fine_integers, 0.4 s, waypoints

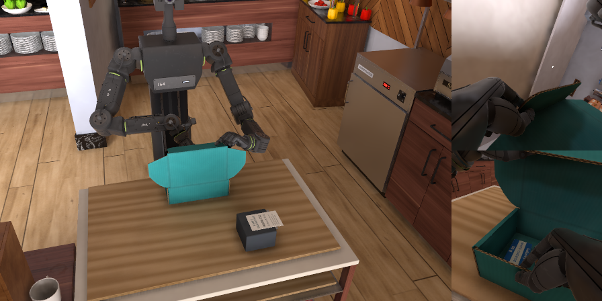R 483 38 91, 2 51 -86, 100 -3 0, 0, tips 13 31 104, 14 44 105, 5 38 53, -9 36 47, -18 35 43. L 607 84 225, 46 -85 -26, 14 36 -92, 0, tips 18 -47 98, 11 -66 108, 5 -37 53, -8 -36 47, -18 -35 43. Base. Camera 1822 -269 1073, -79 25 -56, 28 96 2
48269,3790,9069,-19516,-18913,-5355,0,1255,3084,10413,1392,4357,10525,541,3775,5257,-868,3603,4727,-1824,3528,4261,60671,8382,22496,-2113,21634,-15352,0,1802,-4655,9820,1075,-6575,10801,546,-3743,5296,-837,-3580,4724,-1834,-3470,4282,0,0,0

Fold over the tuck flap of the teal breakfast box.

48851,949,13963,-19634,-18386,-5983,630,1337,2277,10312,1312,5407,10468,541,3675,5657,-868,3403,4927,-1824,3428,4561,60075,13677,24491,-5885,24662,-15759,293,1625,-3135,10232,1163,-6625,10582,546,-3643,5596,-837,-3581,4824,-1834,-3470,4482,8,-8,-5
